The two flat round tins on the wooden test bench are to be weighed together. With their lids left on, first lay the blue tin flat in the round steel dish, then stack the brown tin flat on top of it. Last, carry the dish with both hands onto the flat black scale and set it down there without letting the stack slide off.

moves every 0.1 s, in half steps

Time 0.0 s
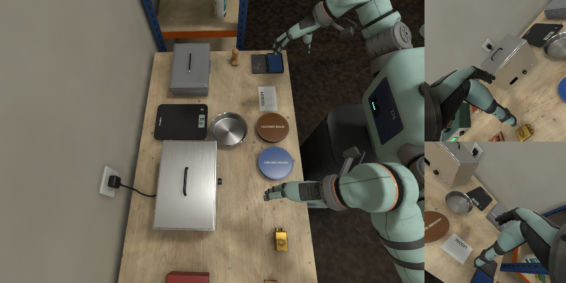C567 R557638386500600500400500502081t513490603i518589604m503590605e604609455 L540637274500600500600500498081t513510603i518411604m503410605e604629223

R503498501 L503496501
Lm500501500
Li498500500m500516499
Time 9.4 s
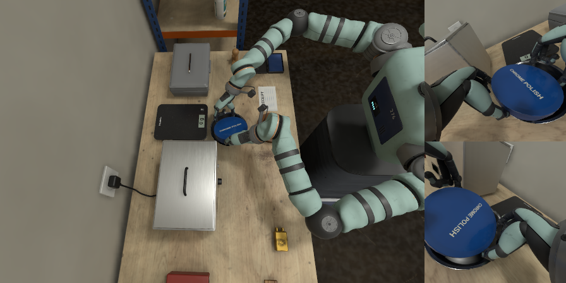C567 R504699360513591462405501469036t509506604i512573605m506537561e574653436 L513691333491595529595500532037t510495605i512427605m505463561e569662261

R500498513t504498500i501501500 L511488477t505501500i501498500
R501494511t502497500 L508490480498500501500
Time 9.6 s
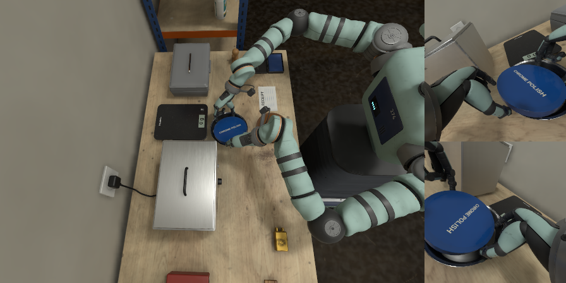C567 R503699361513591462405501469036t513506605i512573605m506537562e574653436 L514690331490595529595500532039t512496605i513425605m505463562e570661258

R499484512 L505486491
R496472515 L503482501t500501500
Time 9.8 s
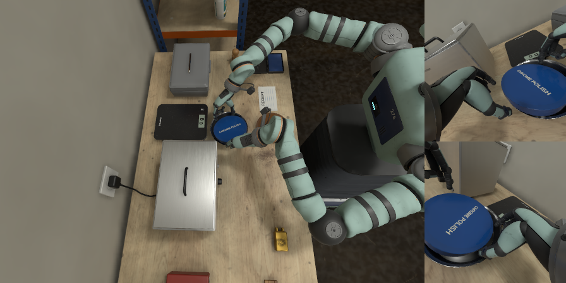C567 R503697363513591462405501469038t514505605i512574605m506537562e574652437 L514689330490595528595500532040t513496604i513424605m505463562e570661257

R497464517t499498499 L499490512
R498462514 L496500520
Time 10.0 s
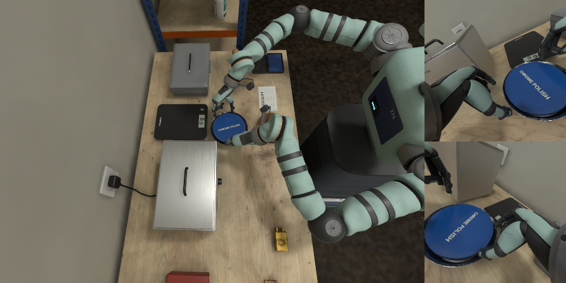C567 R502693365513591462405500469039t513504604i512574605m506537562e575651438 L513689332490596528595500532041t513497604i513424605m505463562e570660258

R501470511t499500500 L494506523
R505478506 L498508523
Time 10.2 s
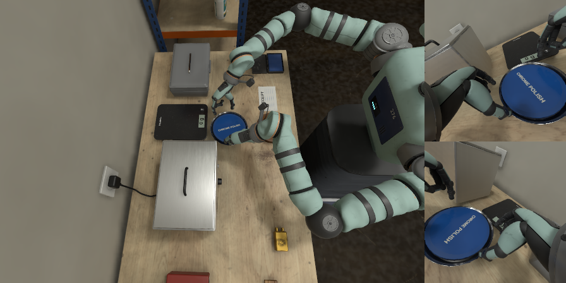C567 R502690366513591462405501469040t512503604i512574605m506537562e575649438 L513690334490596528595500532041t513497604i513424605m505463562e569661261

R520486504496502500500 L515504513504502500500
R540494505493504499500t500501500 L537496502508504503500
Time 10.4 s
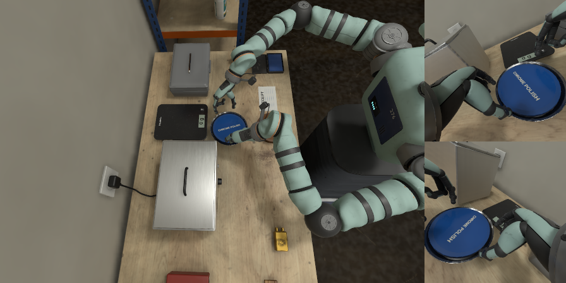C567 R504690366513591460405500470039t512504604i512574605m506537562e576648440 L515690336490595530595500531041t513497604i513424605m505463562e569662261

R570498506487506497500 L563494496513508505500
R594502509480508496500 L583498492518510505500
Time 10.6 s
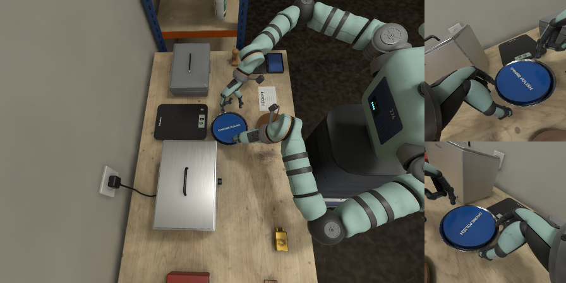C567 R510690367513589456404500472039t512504604i512574605m506537562e580649446 L520690336490594534596500529041t513497604i513424605m505463562e571663257

R604504511478510495500 L592502492520510504500
R606506512477510494500 L595504493520512504500
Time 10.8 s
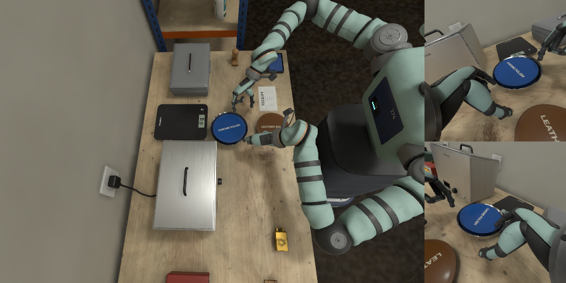C567 R524690368511584446403498477038t512504604i512574605m506537562e586650454 L532690335489590543597500524041t513497604i513424605m505463562e574665251

R606508510477508494500 L595506493520512504500
R605508508479508493500 L593508494520510504500
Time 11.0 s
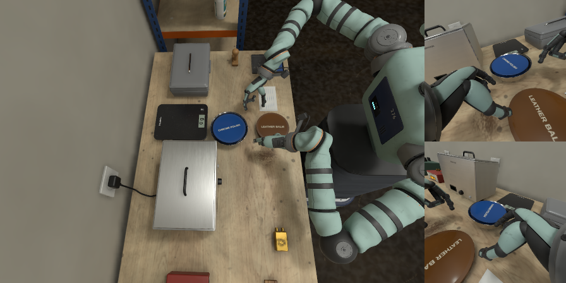C567 R536691369511579439402499481038t512504604i512574605m506537562e593651461 L543691335489586550598501520041t513497604i513424605m505463562e578668246

R593514507480508492500 L581514493519510502500
R572522507484506495500 L564520495514508502500
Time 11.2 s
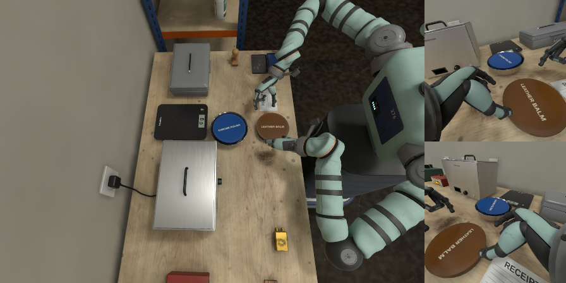C567 R545693370511574433401500484038t512504604i512574605m506537562e600653466 L551693334490582556599501517041t513497604i513424605m505463562e582672241

R542528504490504498500 L538526497507506501500
R516526501 L515526499
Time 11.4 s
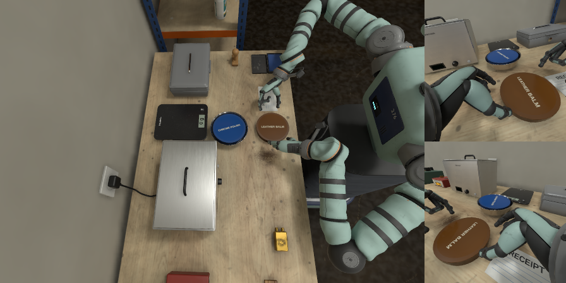C567 R549696371510572431401499485038t512504604i512574605m506537562e604656468 L554696334491581558599501515041t513497604i513424605m505463562e585676239

R504514498 L502514499
L500502500
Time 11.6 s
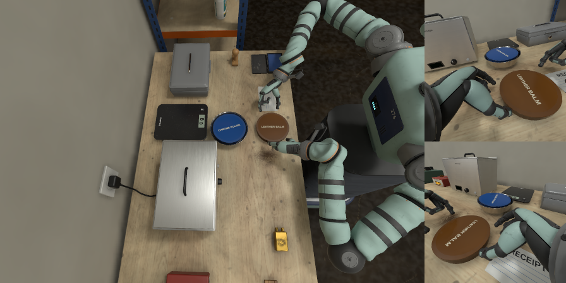C567 R549698371510572431401500485038t512504604i512574605m506537562e604658468 L554698334491581558599500515041t513497604i513424605m505463562e586677239

R502498499
hold
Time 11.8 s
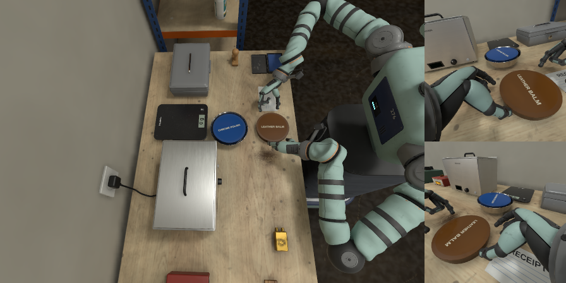C567 R548698371510572431401500485038t512504604i512574605m506537562e604658468 L554698334491581558599500515041t513497604i513424605m505463562e586677239

hold
hold
L502498499
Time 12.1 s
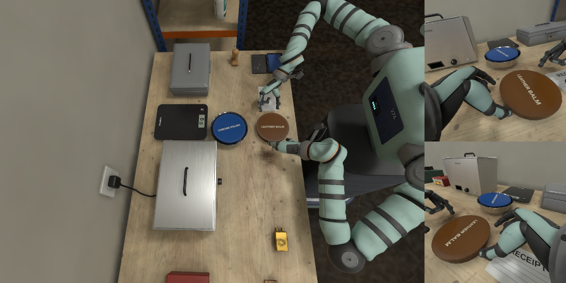C567 R548698371510572431401500485038t512504604i512574605m506537562e604658468 L554698334491581558599500515041t513497604i513424605m505463562e586677239

R503498496 L503498496
hold
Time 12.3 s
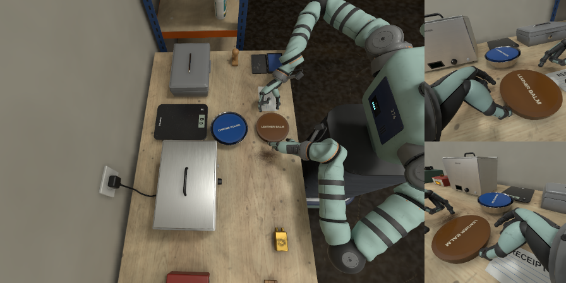C567 R548698370510572431401500485038t512504604i512574605m506537562e604658468 L554698334491581558599500515041t513497604i513424605m505463562e586677239

hold
hold
R502514499t500501500i500497500 L501514502t500499500i500504501
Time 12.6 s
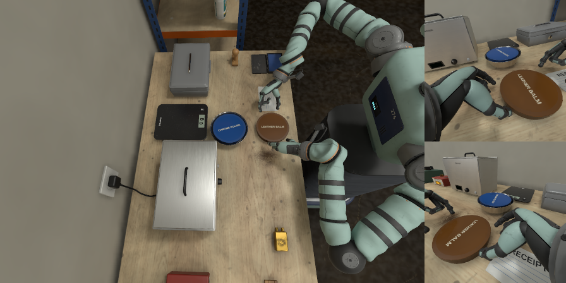C567 R549698370510572431401500485038t512504604i512574605m506537562e604658468 L554698334491581558599500515041t513497604i513424605m505463562e586677239

R503530496 L501528502
R503530496i500499500 L502530499502500499500t500498500i500503500
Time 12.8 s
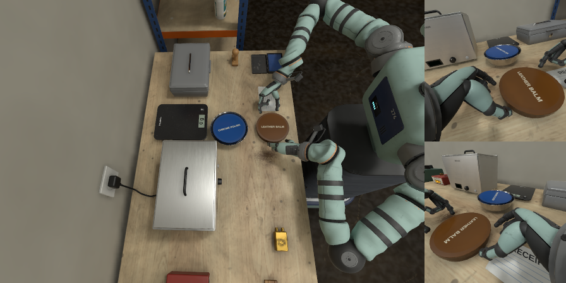C567 R549701370510572431401500485037t512505604i512572605m506537562e603660468 L554701334491581558599500515039t513496604i513427605m505463562e587680239

R503524496t500501500 L503526501t500499500i500501500
R504514489 L502514508
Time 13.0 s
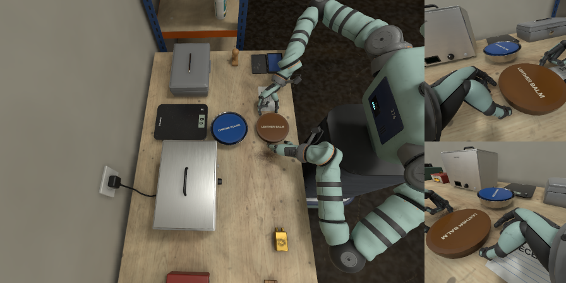C567 R549704370510572431401500485037t512505604i512572605m506537562e603663467 L554704334492581558599500515038t513496604i513428605m505463562e589682239

R505502482 L499502516i500501500
R505498479 L497498521t500499500i500499500
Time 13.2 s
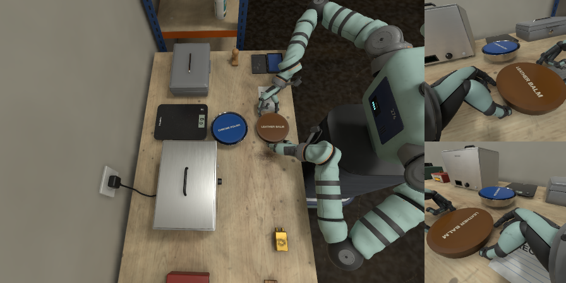C567 R549705368510572431401500485036t512506604i512572605m506537562e602664467 L554705336491581558599500515037t513495604i513428605m505463562e588683241

R505498479 L500498522
R505496482 L502496517i500499500
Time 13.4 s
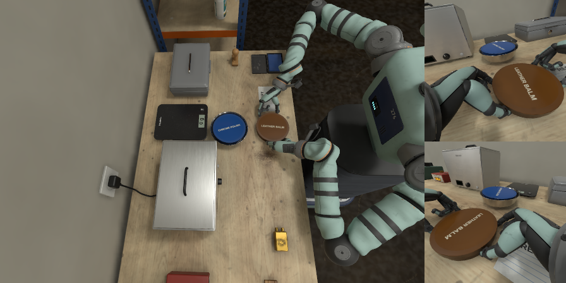C567 R549705366510572431401500485038t511505604i512574605m506537562e601666465 L553705338491581558599500515038t511495604i512426605m505463562e586684243

R505494484i501499501 L500494513
R505490487t503502501 L500490509i502503500
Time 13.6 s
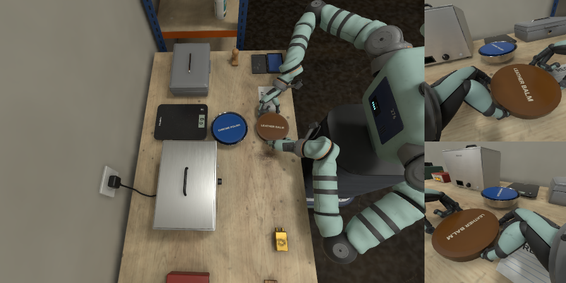C567 R549705365510572431401500486040t509504604i510576604m506537562e601666465 L553705339491581558599500515039t508496604i510425605m505463562e586684244

R502480490t505503501i503496501 L499480507
R494460492t505503501i503496501 L492460506m500500499
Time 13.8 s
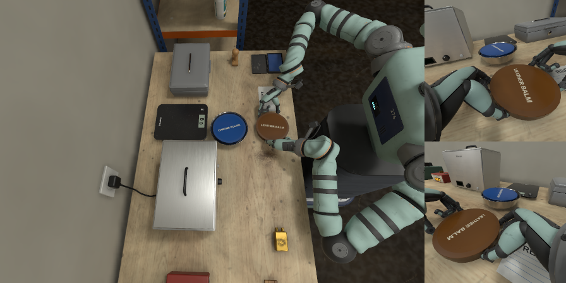C567 R549703365510572431401500486041t508503604i510576605m506537562e600665465 L553703339491581558599500515039t507496604i510425604m505463562e585683244

R484444490m500500499 L483444506
R468442489 L467442505e474456506
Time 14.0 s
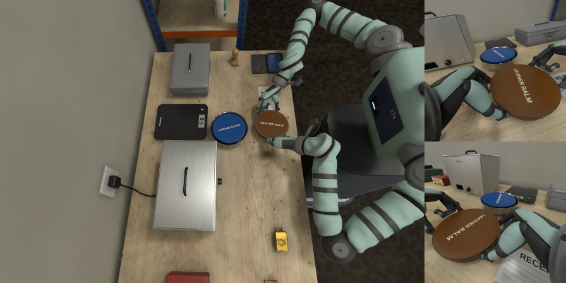C567 R547698365510572431401500486041t508503604i510576605m506537562e599661465 L551697339491581558599500515040t507496604i510425604m505463561e583679245

R453448490 L451450504
R434466488 L432466502
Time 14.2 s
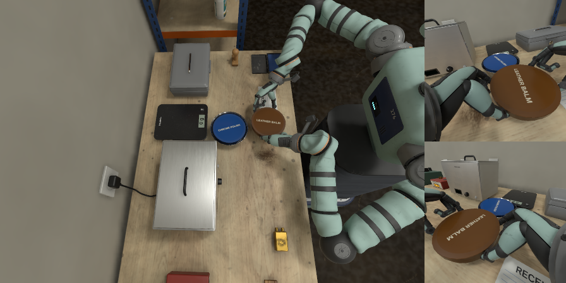C567 R541693365510572431401500486041t508503604i510576605m506537561e596658463 L545692339491581558599500515040t507496604i510425604m505463561e580675245

R420482486 L416482501
R411490488 L411492501
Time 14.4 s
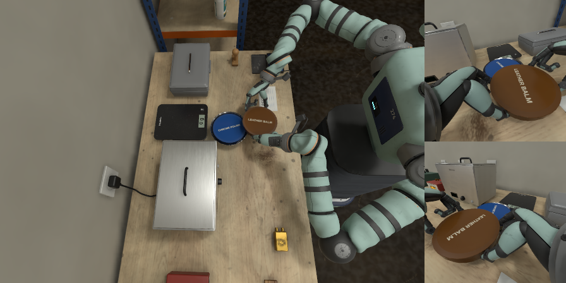C567 R532691364510572431401500485041t508503604i510576605m506537561e592657460 L536691338492581558599499515040t507496604i510425604m505463561e579673246

R410492489 L409492501
R411494488 L410492502
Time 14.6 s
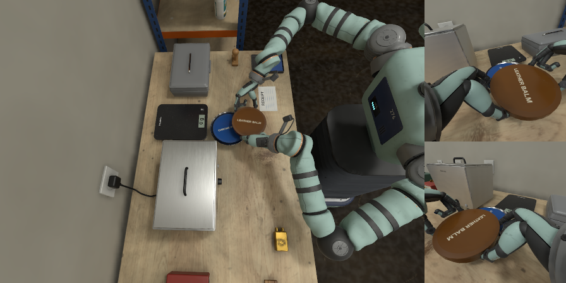C567 R522691364511572431401501485041t508503604i510576605m506537561e587657455 L525691338492581558599499515040t507496604i510425604m505463561e578672247

R416494488 L416494501
R436494487 L435494503
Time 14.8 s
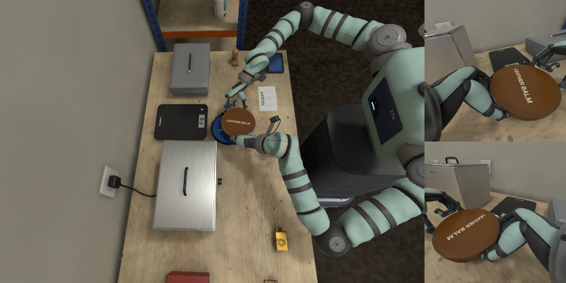C567 R512691363511572431401500485041t508503604i510576605m506537561e583658450 L515690337492581558599499515040t507496604i510425604m505463561e576672250

R459494489 L457494503
R482492491 L482494504
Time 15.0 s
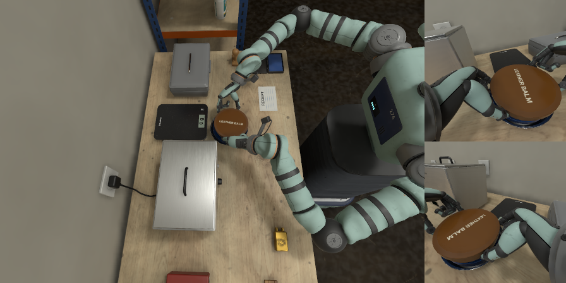C567 R506691363511572431401500485041t508503604i510577605m506537561e580658447 L510690337492581558599499515040t508496604i510425604m505463561e575671252

hold
hold
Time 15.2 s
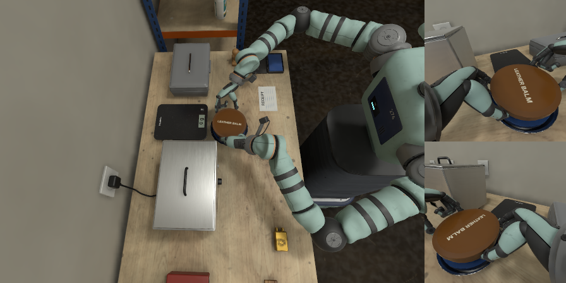C567 R505690363510572431401500485041t508503604i510576605m506537561e580658446 L509690337491581558599500515040t508496604i510425604m505463561e575671252

hold
R503500492 L501500506
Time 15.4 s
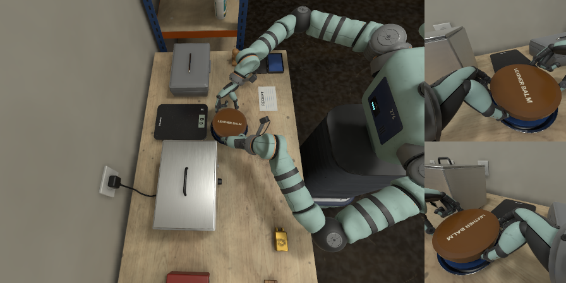C567 R506690363510572431401500485041t508503604i510576605m506537561e580658446 L509690337491581558599500515040t508496604i510425604m505463561e575671252

R503504492 L501504506
R505508491 L504508507
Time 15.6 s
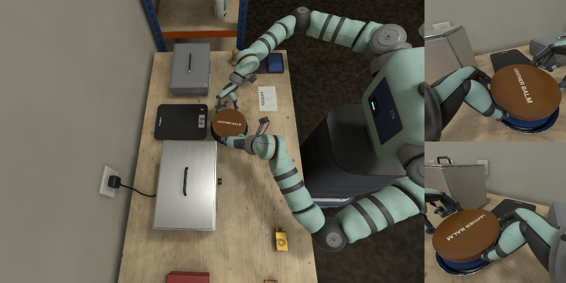C567 R505691363510572431401500486041t508503604i510576605m506537561e580659446 L509691337491581558599500515040t508496604i510425604m505463561e575672252

R505510491 L505510506
R505508491 L505508506
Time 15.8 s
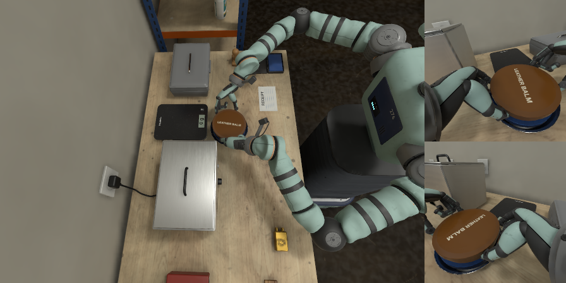C567 R505693363510572431401500486041t508503604i510576605m506537561e580659446 L509693337491581558599500515040t508496604i510425604m505463561e575673252

R505506491 L503506505
hold
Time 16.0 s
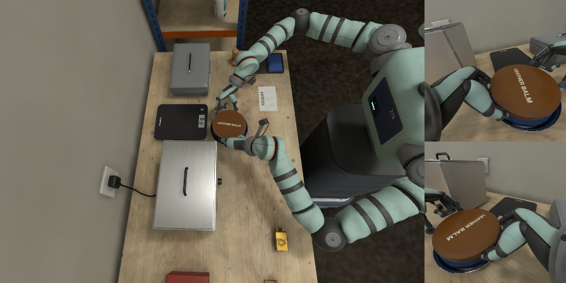C567 R505694363510572431401500485041t508503604i510576605m506537561e580660446 L509693337491581558599500515040t508496604i510425604m505463561e575673252

hold
hold
